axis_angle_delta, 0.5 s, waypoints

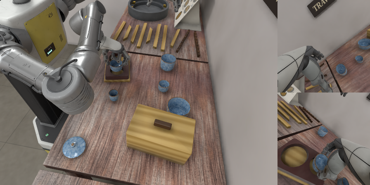R 454 -20 84, 3 1 -100, 98 21 3, 57, tips 12 12 134, 26 86 135, 6 86 135, -11 47 60. L 627 130 306, 0 0 -100, -100 0 0, 104, tips 9 10 133, 25 -112 135, 6 -113 135, -11 -113 131. Camera 682 -624 608, -12 64 -76, 98 22 3

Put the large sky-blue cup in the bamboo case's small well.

right position: 0.2 0.0 -1.8; rotation: -0.53 -0.82 0.21 0.2; gripper: 4.2; thumb: 0.0 0.9 0.0; index: -0.1 -0.5 0.0; middle: 0.1 -0.5 0.0; ring: 0.0 -0.1 0.0
left position: 0.0 0.0 0.0; rotation: -0.05 -0.95 -0.30 0.1
